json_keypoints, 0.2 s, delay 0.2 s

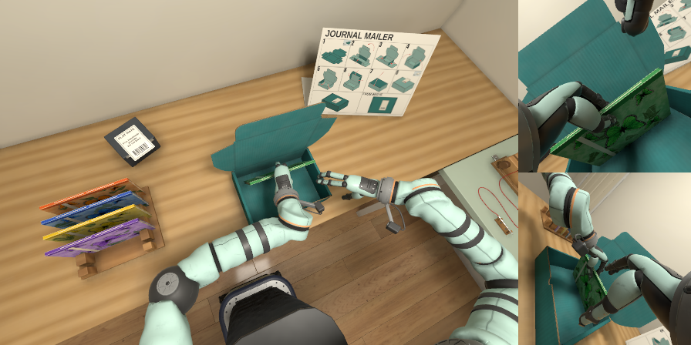R 429 -275 191, 30 30 -90, 64 64 43, 81, tips 12 -10 103, 18 88 105, 4 89 105. L 543 -183 128, 44 -26 -86, -89 1 -46, 2, tips 14 -29 104, 19 -44 106, 6 -44 105. Base. Camera 344 30 774, 31 -21 -93, -37 -93 9
{"right": {"points": [392.7, -311.0, 299.4, 397.0, -307.4, 169.4, 461.6, -243.2, 212.2], "thumb": [12.5, -10.4, 103.0], "index": [17.5, 88.0, 104.6], "middle": [3.8, 89.3, 105.3]}, "left": {"points": [490.4, -151.8, 231.1, 533.2, -182.6, 122.8, 552.6, -182.9, 132.7], "thumb": [14.3, -29.5, 103.8], "index": [19.0, -43.9, 105.6], "middle": [5.7, -43.8, 105.4]}, "base": [0.0, 0.0, 0.000]}

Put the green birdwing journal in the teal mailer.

{"right": {"points": [392.3, -310.7, 299.7, 396.7, -307.3, 169.7, 461.2, -243.0, 212.6], "thumb": [12.7, -9.7, 103.9], "index": [17.5, 88.4, 104.1], "middle": [4.0, 89.8, 105.5]}, "left": {"points": [455.1, -151.2, 193.6, 517.9, -183.1, 96.0, 533.7, -183.2, 108.2], "thumb": [18.2, -56.9, 90.1], "index": [15.6, -26.1, 96.3], "middle": [4.1, -31.9, 98.5]}, "base": [0.1, 0.1, 0.000]}
